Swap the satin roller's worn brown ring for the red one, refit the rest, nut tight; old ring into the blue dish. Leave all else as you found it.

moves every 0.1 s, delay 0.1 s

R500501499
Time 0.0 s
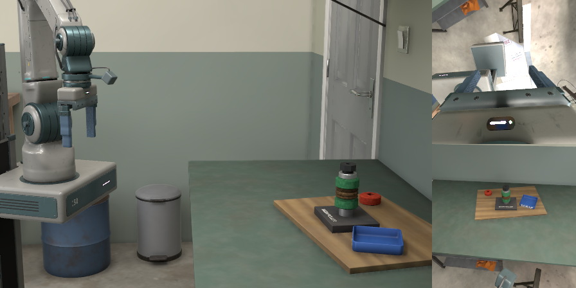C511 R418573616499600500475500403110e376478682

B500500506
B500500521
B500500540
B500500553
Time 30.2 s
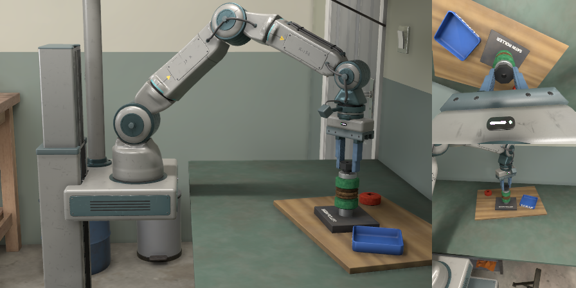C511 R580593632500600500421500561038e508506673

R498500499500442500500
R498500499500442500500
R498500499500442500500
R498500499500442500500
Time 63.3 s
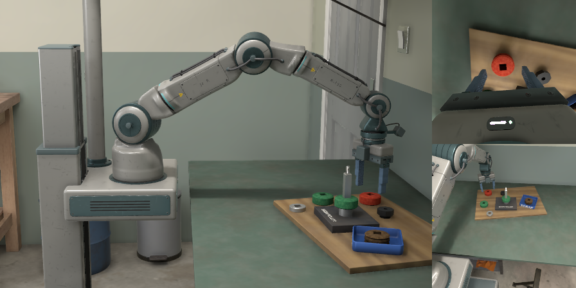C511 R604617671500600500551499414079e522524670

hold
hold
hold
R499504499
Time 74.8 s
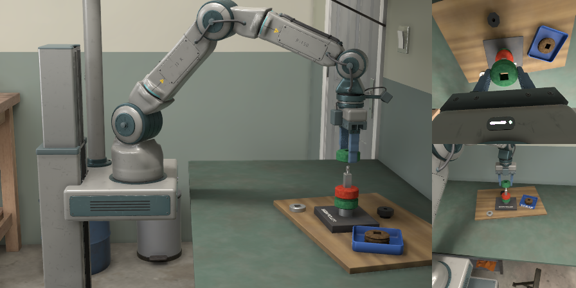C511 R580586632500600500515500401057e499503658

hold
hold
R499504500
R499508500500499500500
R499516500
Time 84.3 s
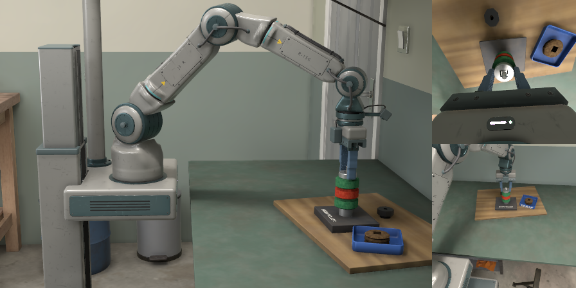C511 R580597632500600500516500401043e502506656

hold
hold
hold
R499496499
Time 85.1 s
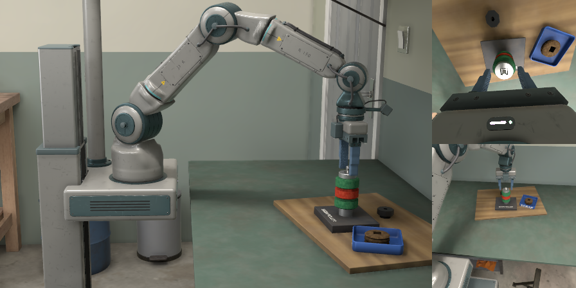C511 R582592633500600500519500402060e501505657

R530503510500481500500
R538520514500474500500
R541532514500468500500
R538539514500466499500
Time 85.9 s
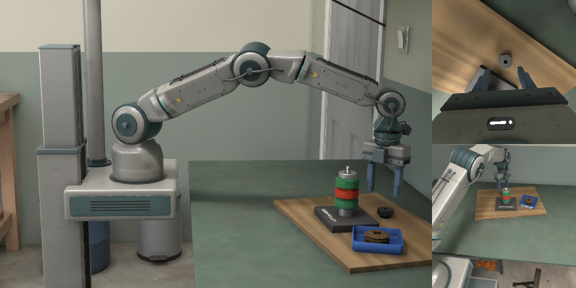C511 R607614642500600500580501440060e522533655

R503513501
R500505500500498500500
hold
hold
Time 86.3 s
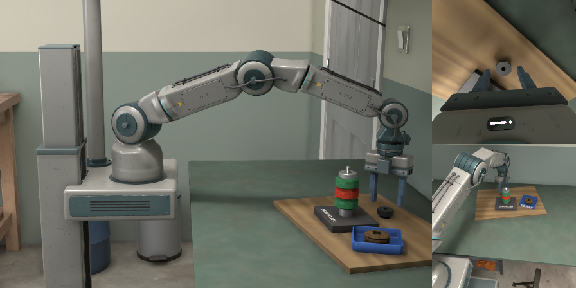C511 R608618642500600500583500444060e524536655

hold
R498503500
R498507500500501499500
R498516500
R498522500
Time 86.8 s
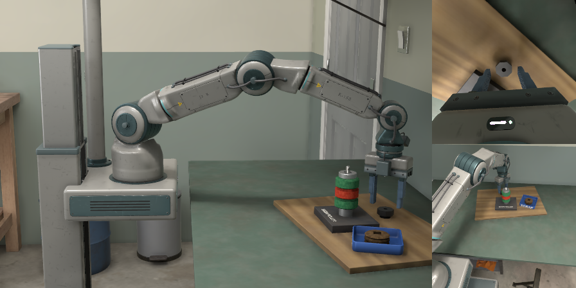C511 R608621642500600500583500444060e524536654

R498519500
R499511500
hold
R499501500
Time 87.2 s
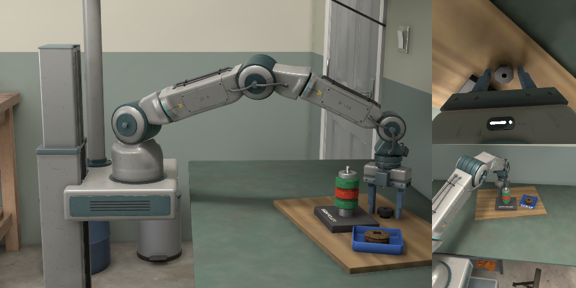C511 R608626642500600500583500444060e525539654

R499500500500500500460
R499500500500500500460
R499500500500500500460
R499500500500500500490
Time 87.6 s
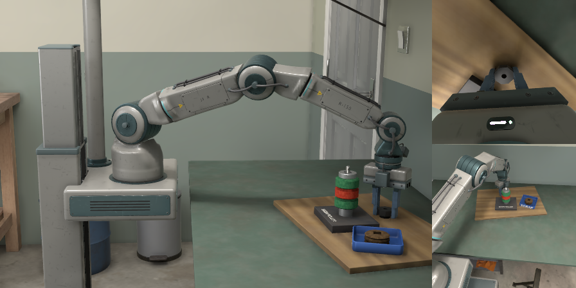C511 R608626642500600500583500444038e525539654

R499500500500500500490
R499500499500500500490
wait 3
R499500500
hold
hold
R499493500
R498484500500499500500
R496469499500493500500
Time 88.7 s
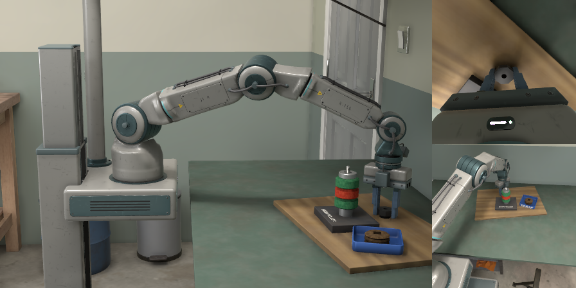C511 R608625642500600500583500444038e524537654

R494458498500484500500
R489449496500475500500
R484447494500469500500
R479448492500465500500
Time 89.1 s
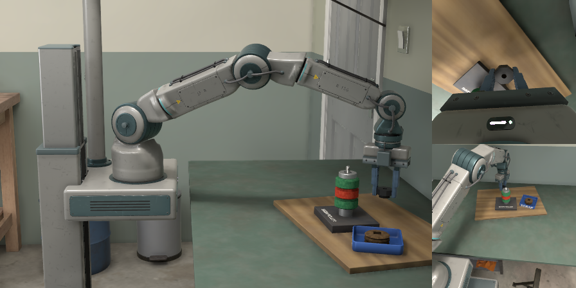C511 R605607641500600500594500467038e518527653

R475451491500464500500
R467458488500465500500
R461466486500467500500
R458482485500473500500
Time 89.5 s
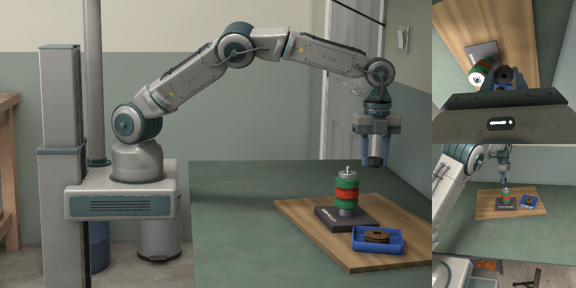C511 R594588637500600500599500517038e505512649

R462496487500480500500
R475504491500488500500
R487503495500494500500
R494503498
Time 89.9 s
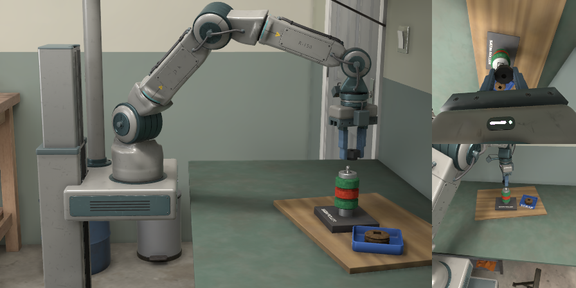C511 R581586632501600500591500541038e496506646

R496502499500499500500
hold
hold
hold
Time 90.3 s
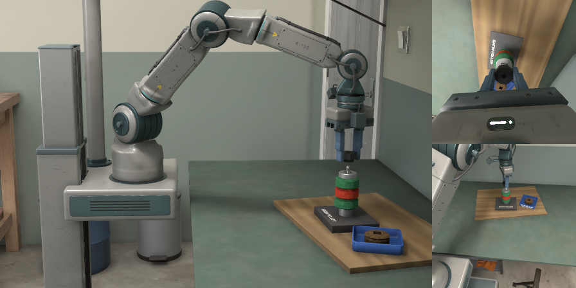C511 R580587632500600500591500542038e495505646

R499504499
R499507499
R499508500
R498506500500501500500
R498504500500508500500
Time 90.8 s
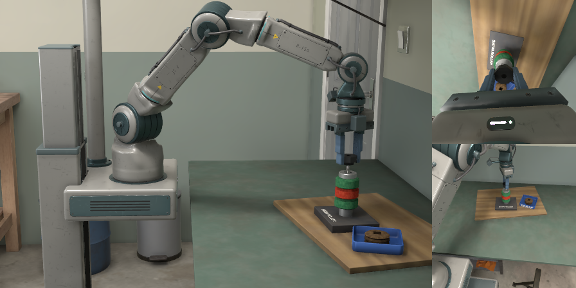C511 R580589632500600500591500542038e496506646

R499503499501516500500
R500502500501520500500
R499502500500520500500
R499501500500520500500
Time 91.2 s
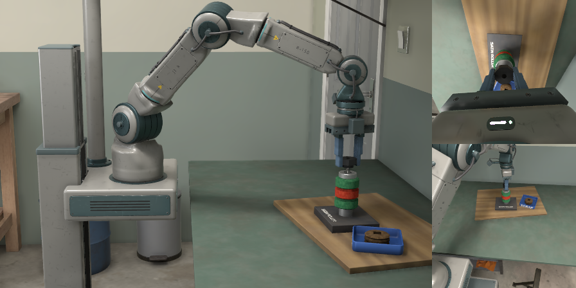C511 R580591632500600500598500521038e497506647

R499501500500520500500
R499501500500520500500
R499501500500519500500
R499501499500512500500
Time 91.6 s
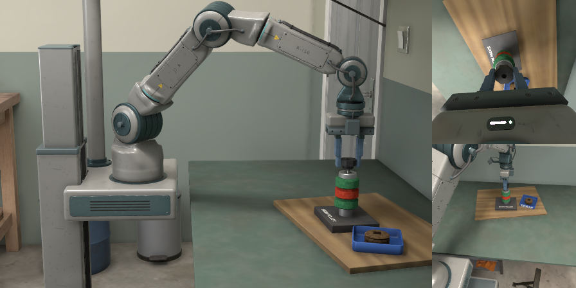C511 R580591632500600500600500493038e497505649

hold
hold
R499500500500500500500
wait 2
R499503499
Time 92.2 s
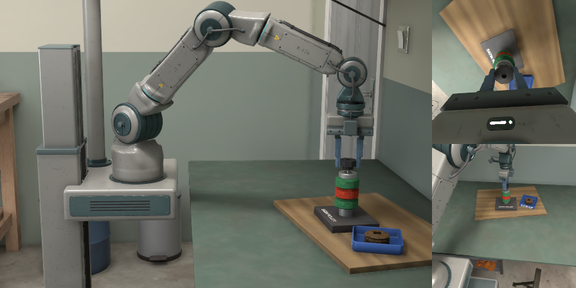C511 R580591632500600500599500486038e498505649

R499505500
R499505500
R499502500500503500500
R499503500500516500500
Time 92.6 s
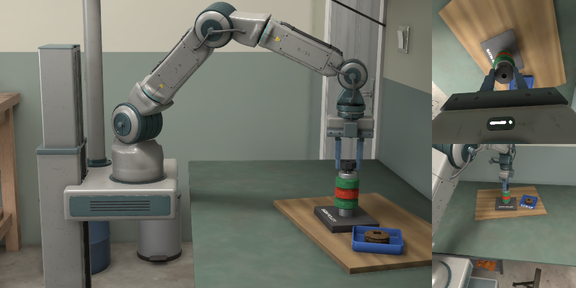C511 R580592632500600500599500485038e498506649

R499503500500531500500
R499503500500545500500
R499503500500552500500e505500509
R499503500500556500500
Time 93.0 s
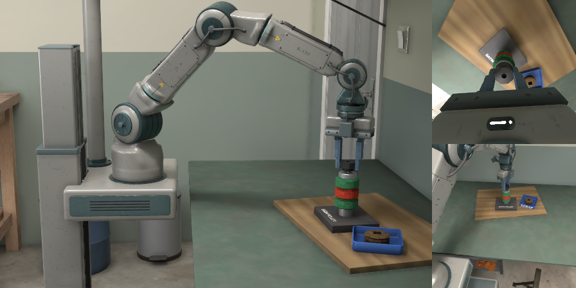C511 R580593632500600500581500442038e499505653

R499503500500557500500
R499503500500557500500
R499503500501556500500
R499502500501556500500
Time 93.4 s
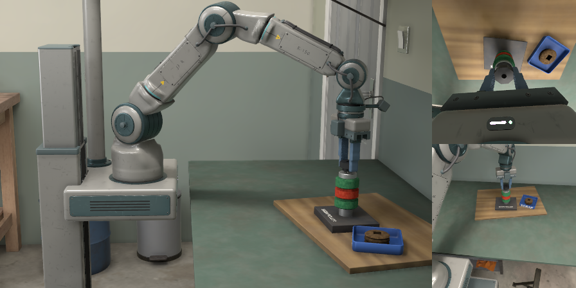C511 R580593632500600500515500401038e501504658

R499502501500557500500
R499502501501557500500
R499502501501557500500
R499502501501557500500
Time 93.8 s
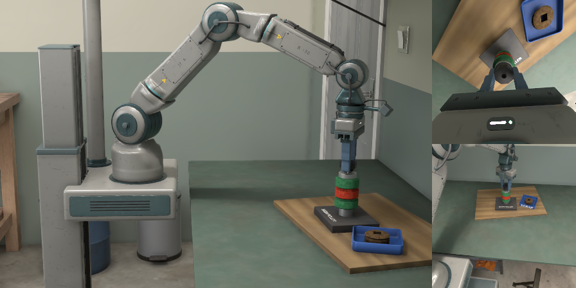C511 R580593632500600500440500420038e503504663

R499502501501557500500
R499502501501556500500
R499502501501556499500
R499502501501557499500
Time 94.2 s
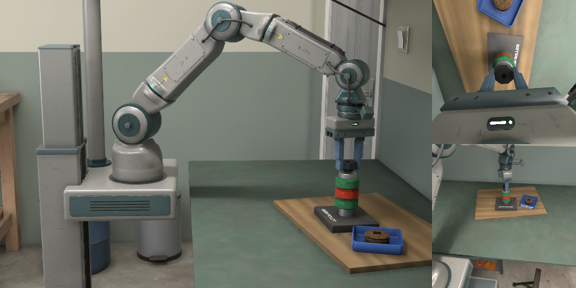C511 R580593632500600500401499486038e506505669

R499502501501557499500
R499502501500556499500
R500502501500556499500
R500502500500557499500
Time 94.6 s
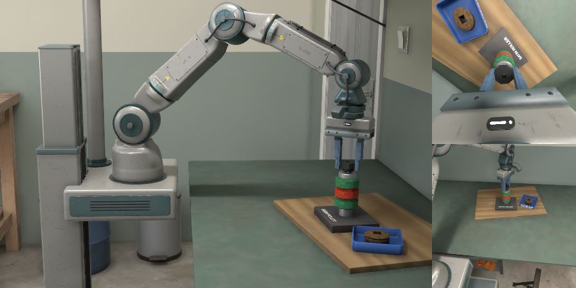C511 R580593632499600500421499561038e508506674

R500502500500556499500
R500502500500551499500
R500502500500542499500
R500502500500526499500
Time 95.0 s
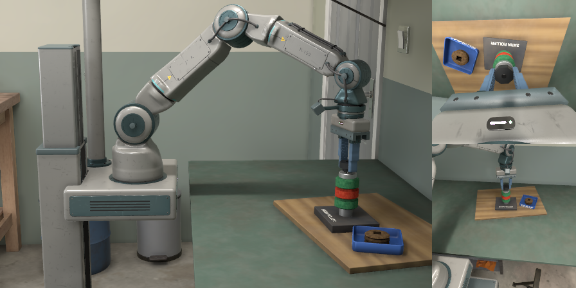C511 R580593632499600500483499599038e511508679

hold
hold
hold
R500502500500500499512
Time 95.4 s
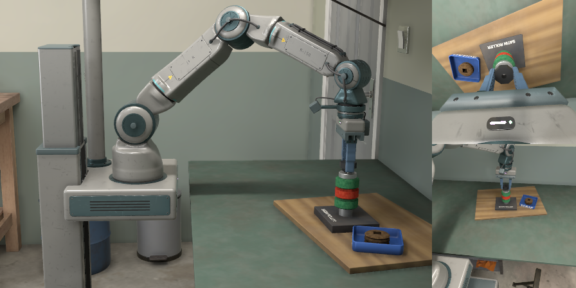C511 R580593632499600500498500600038e511509679

hold
hold
hold
R499499500500491499500
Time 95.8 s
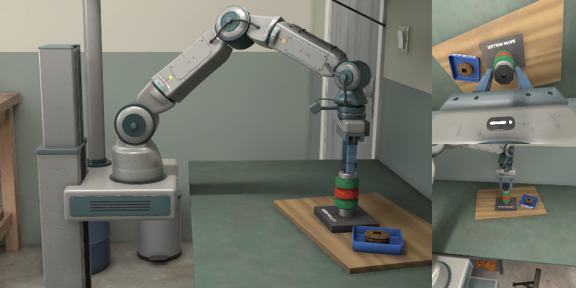C511 R580593632500600500498500600050e511508679

R499500500500476500500
R498500499499460500500
R499500499500450500500
R499499500500445500500
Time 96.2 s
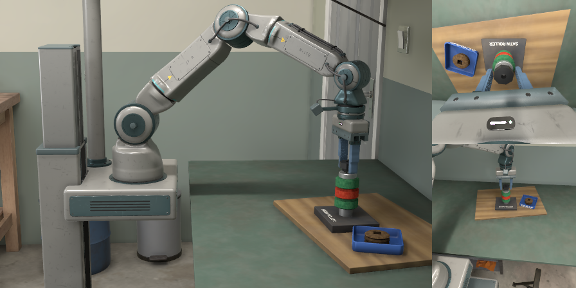C511 R580593632500600500459500591050e509507676

R499500500500443500500
R499500500500442500500
R499499500500442500500
R499499499500443500500
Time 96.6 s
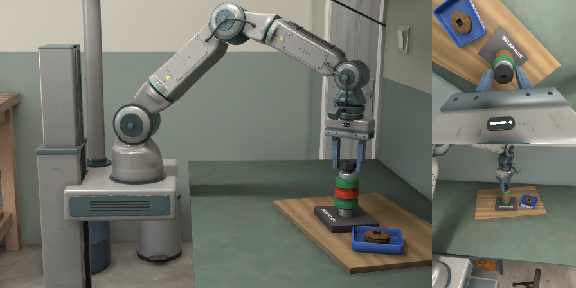C511 R580593632500600500406500533050e506505671

R499500500500443500500
R499500500500443500500
R499500500500442500500
R499500499500442500500
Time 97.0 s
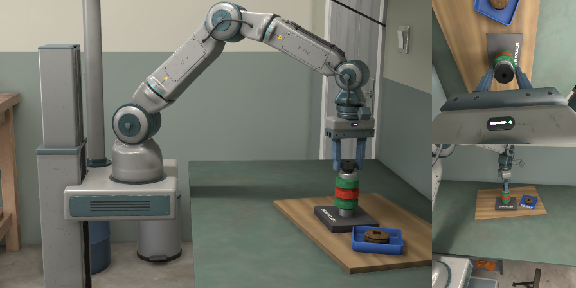C511 R580593632500600500411500454050e504504666

R499500499500443500500e495501483
R499500499500443500500
R499500500500443499500
R499500500500442500500
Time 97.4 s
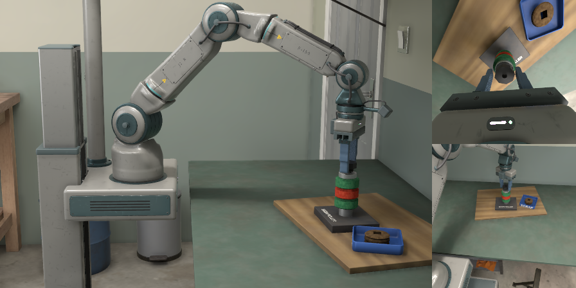C511 R580593632500600500473500404050e502504659

R499500500500442500500
R499500500500443500500
R498500500500443500500
R498500500500443500500
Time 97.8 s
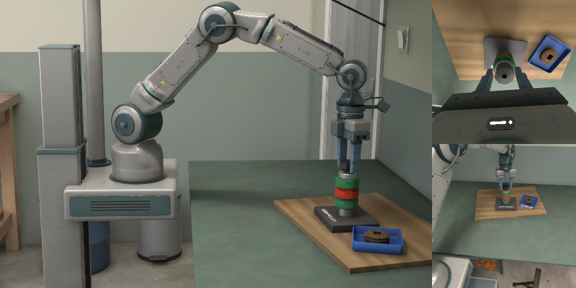C511 R580593632500600500551500414050e500505654

R499501500500443500500
R499501499500442499500
R499500500500442499500
R499500500500443500500
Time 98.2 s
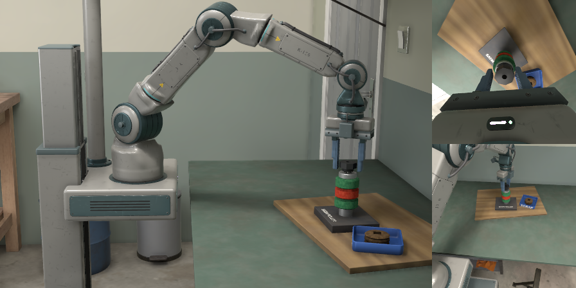C511 R580593632500600500598500479050e497506648

R499500500500443500500
R499500500500446500500
R498500499500452499500
R499500500500465499500
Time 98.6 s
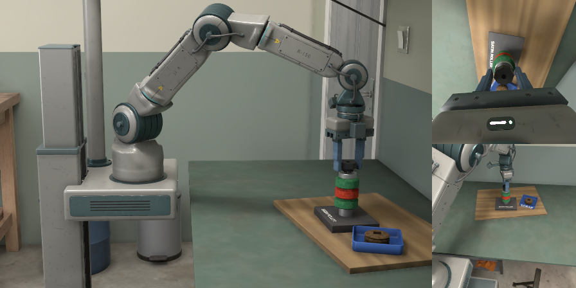C511 R580593632500600500584500554050e496508643

R499500500500483500500
hold
hold
R499500499500500500460
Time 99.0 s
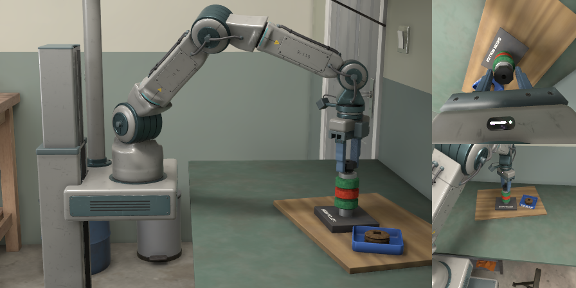C511 R580593632500600500569500572050e496508642

R499500499500500500460
R500500500500500500490
R500500500500500500490
R500500500500509499490
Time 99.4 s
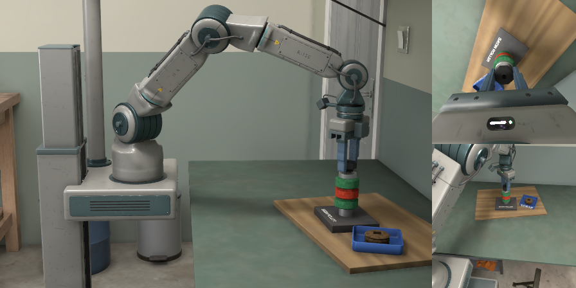C511 R580593632500600500569500572038e496508642

R500500500500525500500
R500500500500540500500
R499500500500551500500
R499500499500556500500
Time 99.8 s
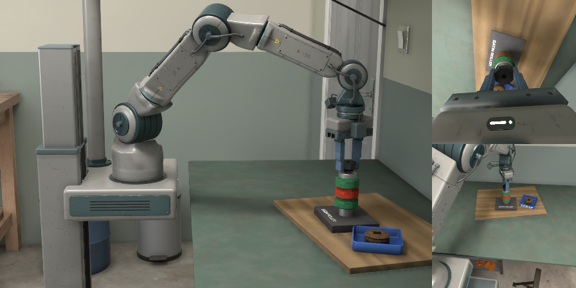C511 R580593632500600500595500530038e497507646

R499500499500557500500
R499500499501557500500
R498500500501558500500
R498500500501558500500
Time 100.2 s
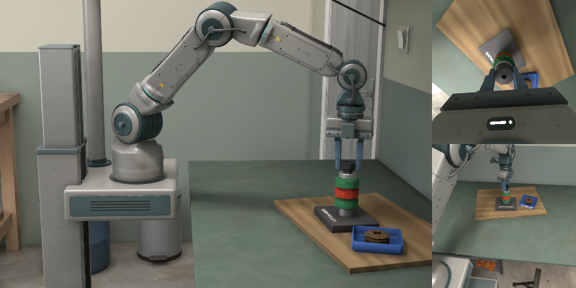C511 R580593632500600500587500451038e499505652

R498500500501558500500e506500509
R498500500501557500500
R497500500501557500500
R497500500501558500500
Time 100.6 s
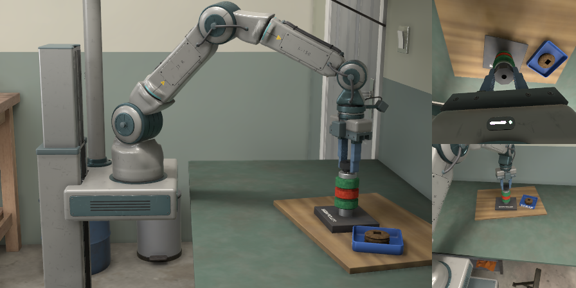C511 R581593632500600500524500403038e501504657

R497500501501558500500
R497500501501557500500
R497500501501557500500
R497500501501558499500
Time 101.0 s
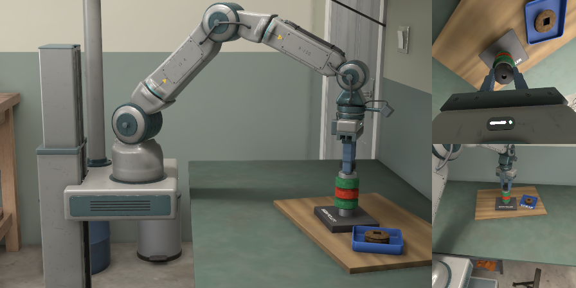C511 R580593632500600499446499416038e503504662

R497500501501558499500
R498500502501557499500
R498500502501557499500
R498500502501557499500
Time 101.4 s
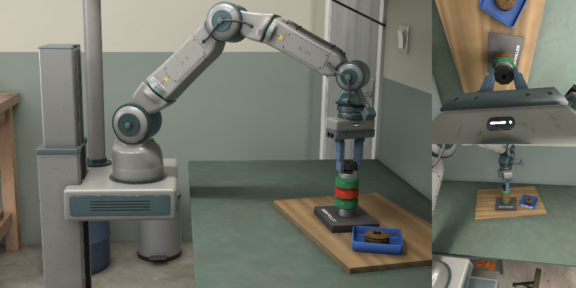C511 R580593631499600500402499482038e505505668

R498500502500558499500
R499500502500558499500
R499500502500557499500
R499500502500557499500
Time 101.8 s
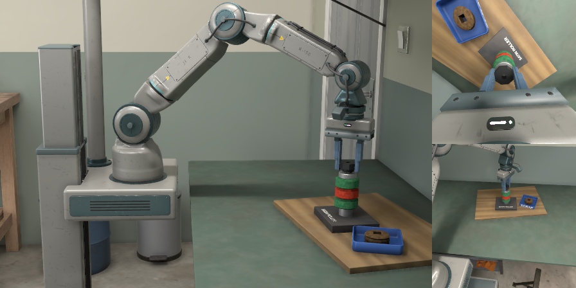C511 R580593632499600500420499560038e508506673

R500500501500557499500
R500500501500554499500
R500500501500548499500
R500500501499535499500
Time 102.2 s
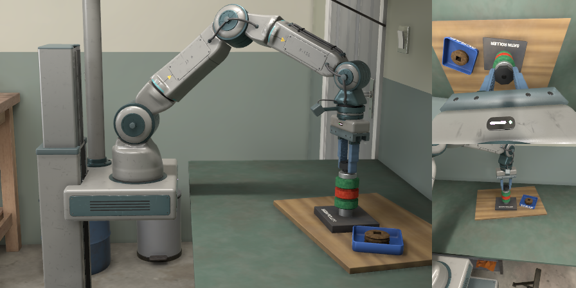C511 R580593632499600501483499599038e510508678

R501500501499517499500
hold
R501500500499500499500
hold
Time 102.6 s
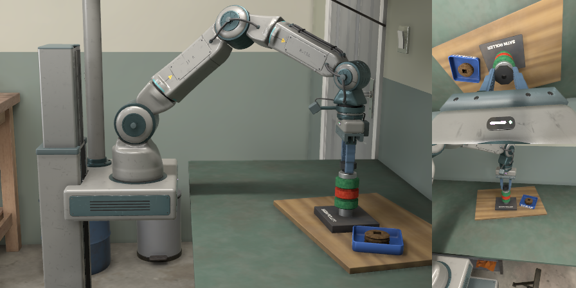C511 R580593632499600501499499600038e511508679

R501500500499499499513
hold
hold
hold
R498500500500491500500
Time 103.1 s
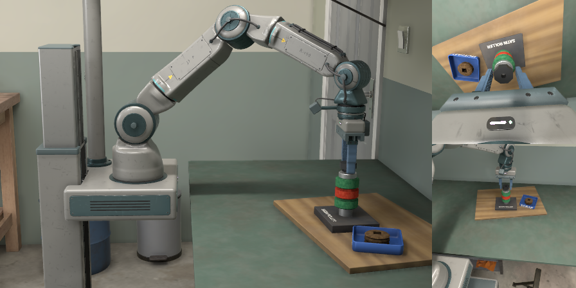C511 R580593632500600500498500600051e511508680

R498500500500476500500
R498500499500460500500
R499500499500450500500
R499500499500445500500
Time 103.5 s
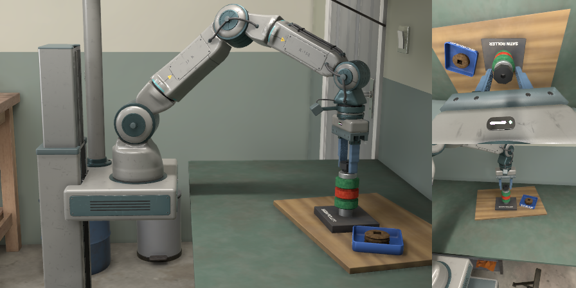C511 R580593632500600500459500591051e509507676

R499500500500443500500
R499500500500442500500
R499500500500442500500
R499500500500442500500
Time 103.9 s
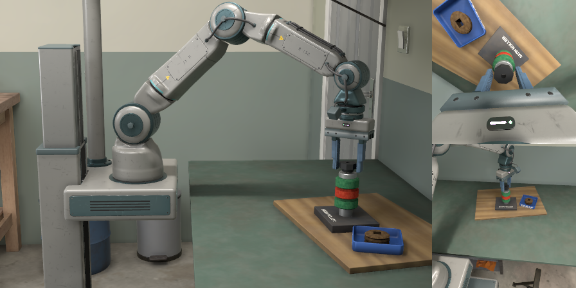C511 R580593632500600500406500533051e507505671

R499500500500443500500
R499500499500443500500
R499500499500443500500
R499500499500442500500
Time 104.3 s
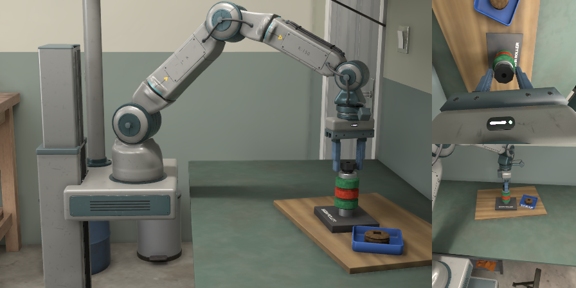C511 R580593632500600500411500454051e504504665

R499500500500442500500
R499500500500443499500e494501484
R498500500500443499500
R498500499500443500500
